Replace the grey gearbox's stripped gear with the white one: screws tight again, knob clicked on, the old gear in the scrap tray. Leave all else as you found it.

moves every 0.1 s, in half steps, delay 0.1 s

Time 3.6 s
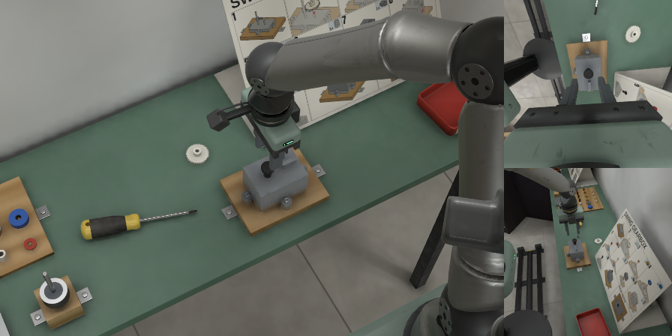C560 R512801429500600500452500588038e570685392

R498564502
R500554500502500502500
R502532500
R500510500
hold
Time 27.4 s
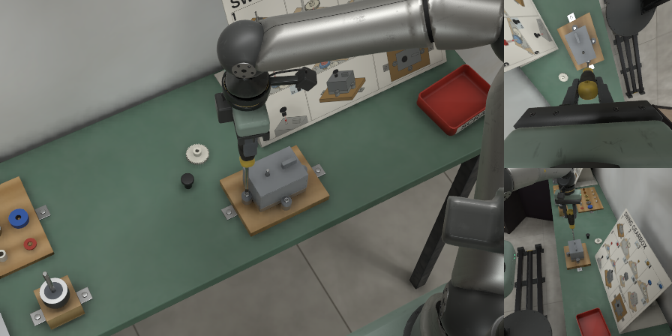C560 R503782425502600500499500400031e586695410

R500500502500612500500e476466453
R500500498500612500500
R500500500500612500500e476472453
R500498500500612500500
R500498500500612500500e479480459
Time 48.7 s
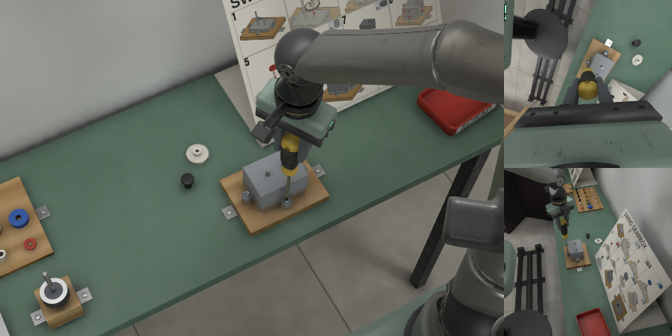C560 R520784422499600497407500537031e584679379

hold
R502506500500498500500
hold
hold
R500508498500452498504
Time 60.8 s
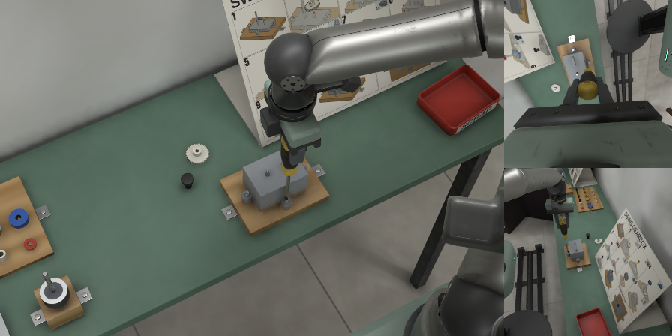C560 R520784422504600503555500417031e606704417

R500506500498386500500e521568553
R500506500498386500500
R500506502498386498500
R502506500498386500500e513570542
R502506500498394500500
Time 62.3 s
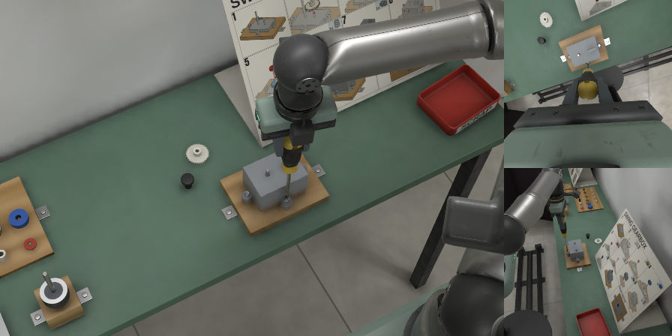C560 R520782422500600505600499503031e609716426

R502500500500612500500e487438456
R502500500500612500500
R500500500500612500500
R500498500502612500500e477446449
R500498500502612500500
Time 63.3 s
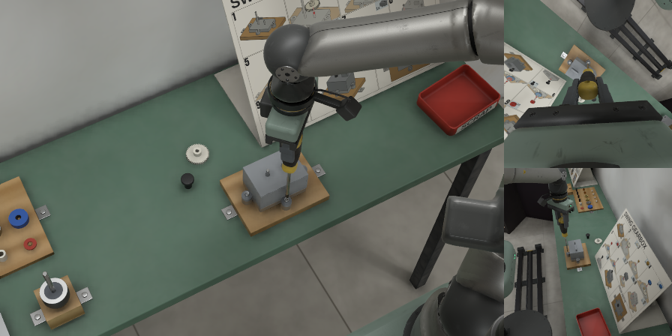C560 R520782422504600497448500414031e596687396

R500500500502612500500
R500500500502610500500e466472445
R500500498500610500500
R500500500500612500500
R498498500500612500500e470484452
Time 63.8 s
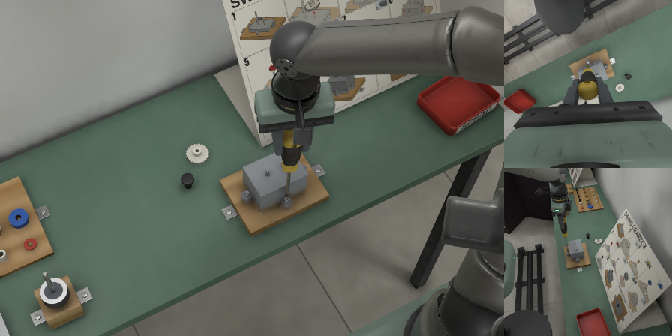C560 R520782422500600495400500504031e586680381

R500500500500612500500
R502500502500610500500
R498500500502602500500
R500510500502564500500e495498495
R500520500500514500500e507504517
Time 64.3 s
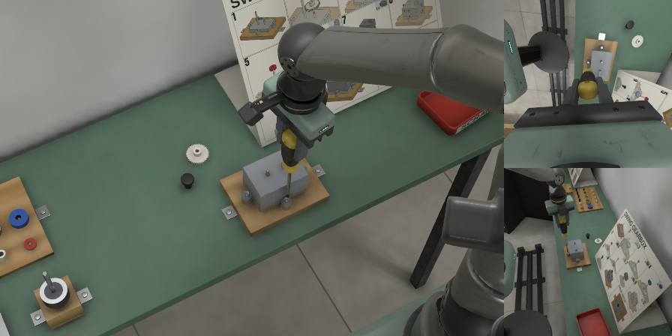C560 R520782422496600498449500586031e581677373

R500516500500456500500e511506529
R502506500500410500500e518508534
R502506500498390500500
R502506500498386500500e528518548
R502506500500386500500
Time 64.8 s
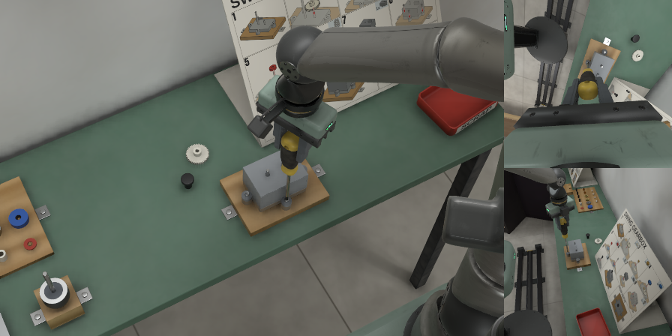C560 R520784422498600496409500540031e586680381

R502508500498386500500e536524559
R502506500498384500500e537530567
R502506500498384500500
R502506500498386500500e535538565
R502508500498386498500
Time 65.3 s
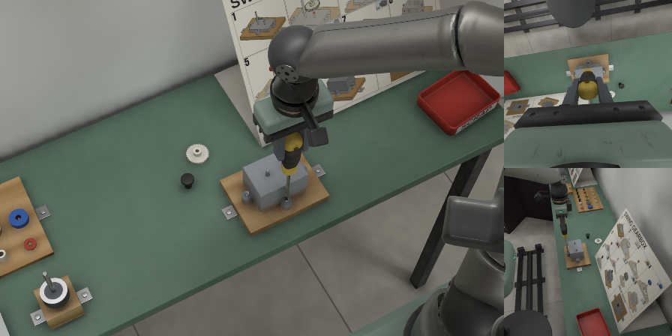C560 R520784422503600497421500439031e595687396

R502508502498386498500e534546567
R502506502498386500500e533550565
R502506502498386500500
R502506500500384500500e528554560
R502506500500384500500
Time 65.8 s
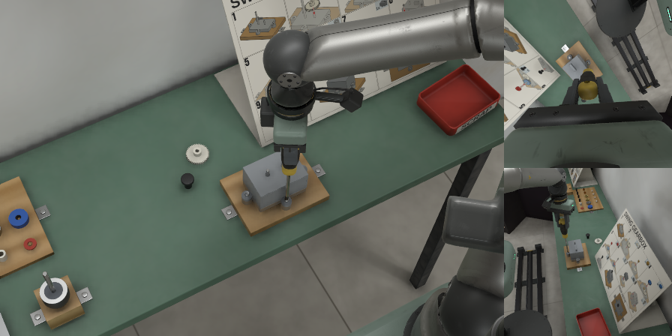C560 R520784422505600501515500401031e603699412

R500506502498386498500
R500506502498386498500e521566555
R500506500498386500500
R502506500498386500500
R500506500498386500500e516568546
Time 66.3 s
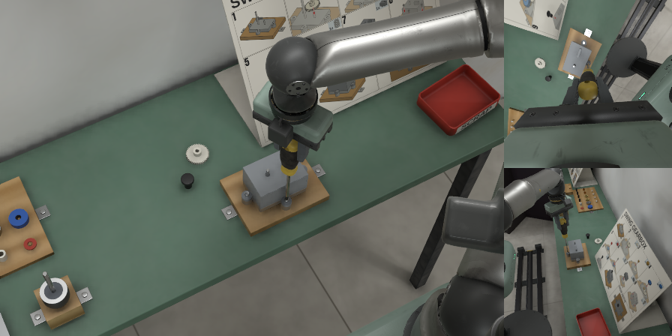C560 R520784422502600505594500466031e609715425

R500506500498384498500
R500506500498392498500
R502506500498432500500e506548523
R502508500498476500500
hold
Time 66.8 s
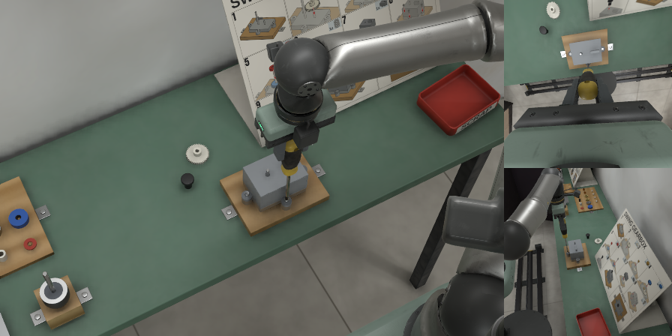C560 R520784422498600505589500546031e611727432

hold
R502496500
R502486500498506500500
R500486500500546500500
R500492502500590500500e495444468
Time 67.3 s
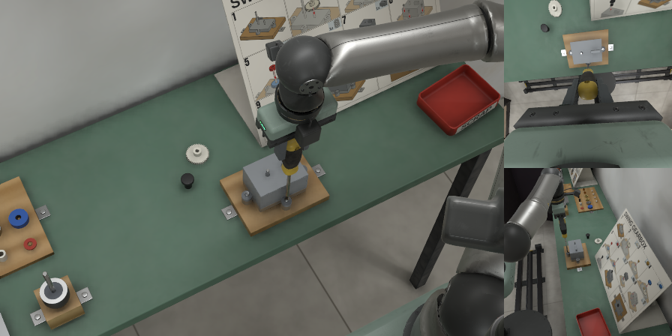C560 R520782422498600505591500541031e611724430

R500496500500608500500e490438463
R502498500500612500500
R500500500500612500500e483438456
R500500500500612500500
R500500500500612500500
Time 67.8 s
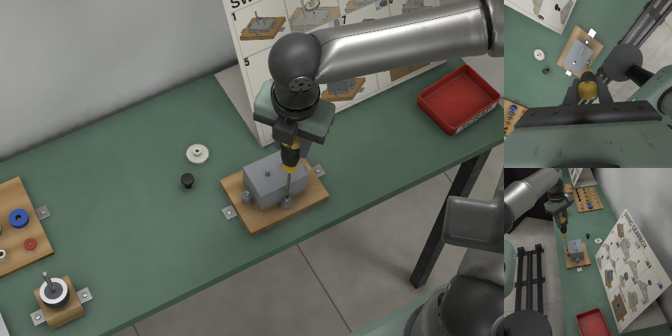C560 R520782422503600504582500442031e607707419

R500498500502612500500e478446451
R500498500502612500500
R500500500500612500500
R500500498500612500500
R500500500500610500500e473460446
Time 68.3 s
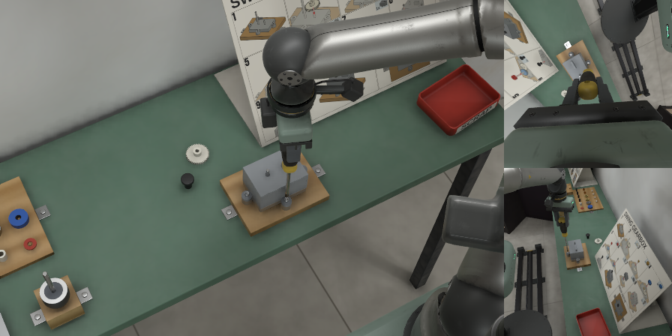C560 R520782422505600499488500401031e600692403

R500500500500610500500
R500498500500612500500
R498498498500612500500e468466442
R500500500502612500500
R500500502500612500500e468476444
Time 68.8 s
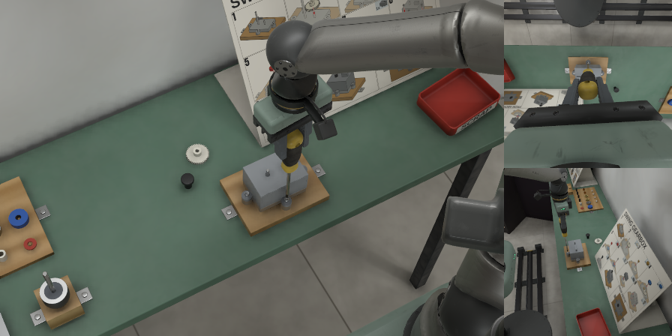C560 R520782422502600495407500463031e590682387

R500500500500610500500
R500500500500610500500e470482452
R500500500502610500500
R500500500502612500500
R498500500500604500500
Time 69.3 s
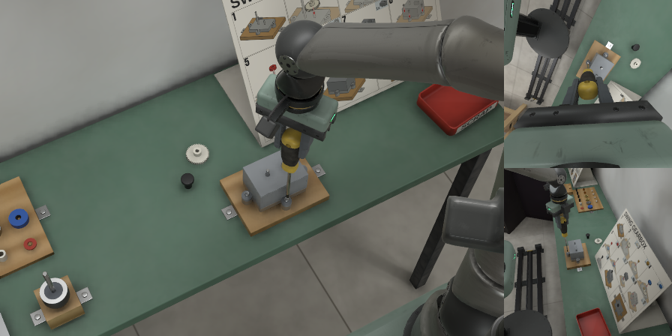C560 R520782422497600496423500563031e582678374

R500510500500564500500
R500520500500514500500e507504517
R500514500500454500500e515508530
R502508500500410500500e520510537
R502508500500390500500e526514546
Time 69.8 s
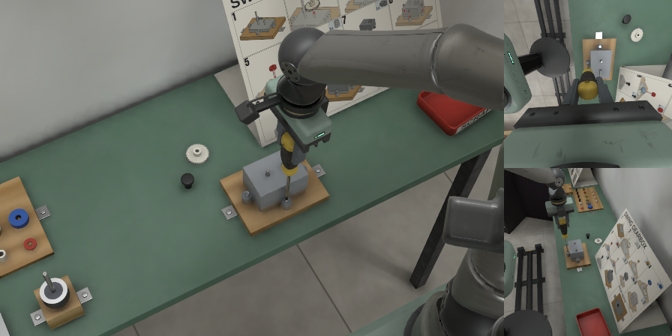C560 R520784422496600497433500574031e583678377

R502508500500386500500e531518552
R502508500498386500500e532522556
R502508500498384500500e534526559
R502508500498386500500e535530563
R502508500498386500500e537534565
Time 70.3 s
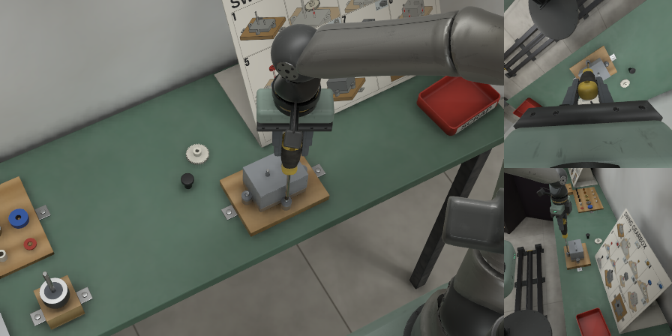C560 R520784422501600496403500477031e592684391

R502508500498386500500e535538567
R502508500498386500500e534542567
R502508502498384498500e533546565
R502508502498384498500e531550564
R502506502498386500500e531554562
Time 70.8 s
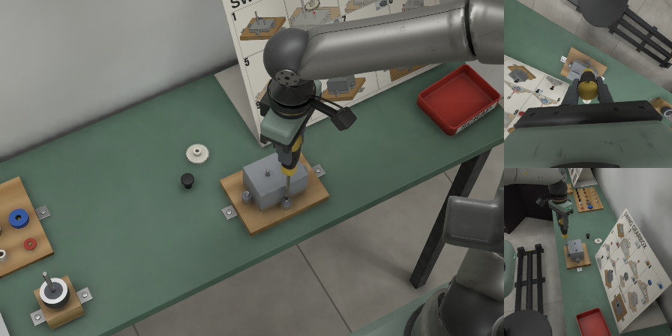C560 R520784422505600499473500404031e601695407

R502506502498386500500
R502508502498384500500
R500508500500384500500e521560555
R500508500500386500500e521564555
R500508502498386498500e519566552
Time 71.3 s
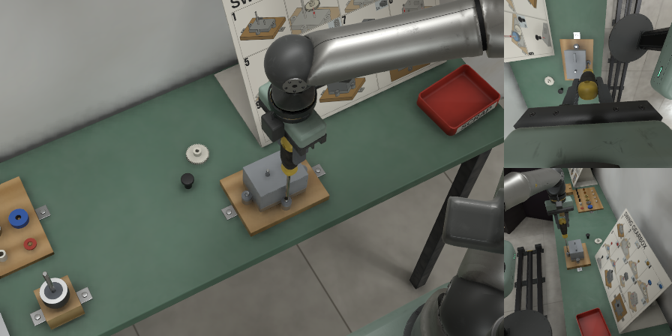C560 R520784422504600505572500430031e607709421

R500506502498386500500e518568546
R500506500498386500500
R500506500498386500500e513570542
R500508500498394500500
R502508500498432500500
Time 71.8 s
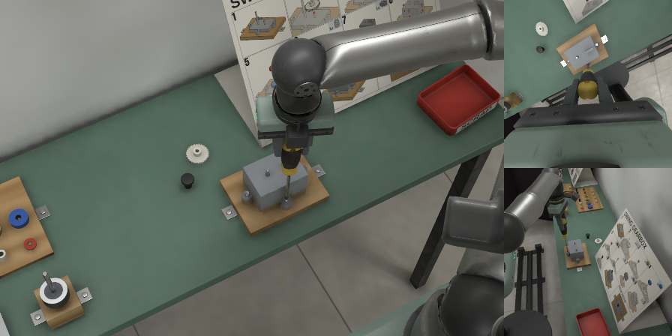C560 R520784422499600506596500529031e610726432

hold
hold
R500508502498498498500
hold
hold
